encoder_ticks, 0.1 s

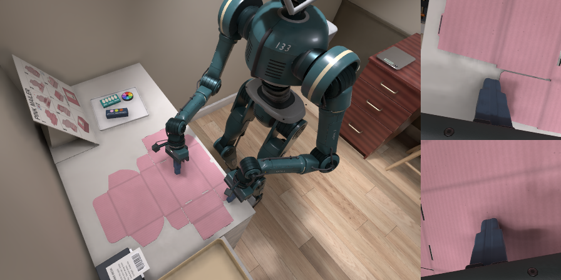R joints 21 -2 -27 79 19 -76 27, 494 -5 17, 25 35 -90, 4 -94 -35, 0. L joints -1 24 -20 110 17 -85 22, 393 222 14, 28 -1 -96, -6 -100 0, 0. Torso joints 469. Base. Camera 737 461 977, -39 -44 -81, -79 61 5
2281,2028,1744,2946,2270,1188,2353,0,2042,2322,1821,3301,2236,1075,2303,0,469,0,0,2048

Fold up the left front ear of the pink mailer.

2282,2024,1742,2917,2268,1208,2348,0,2050,2318,1818,3307,2238,1061,2305,0,468,0,0,2048
